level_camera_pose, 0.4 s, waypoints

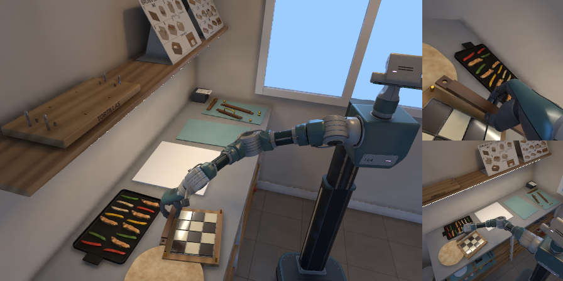R -129 913 869, 2 100 2, -98 2 18, 19, tips 15 30 124, 23 63 126, 7 64 125, -10 43 56, -22 42 51. Base. Camera 1009, 2 53 84, 100 -3 0
R468728467502600502402502518019t500500500i500500500m500500500r500500500l500500500 B500500500

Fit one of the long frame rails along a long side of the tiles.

R468732465502600504401502512004t503522493i498487496m499490496
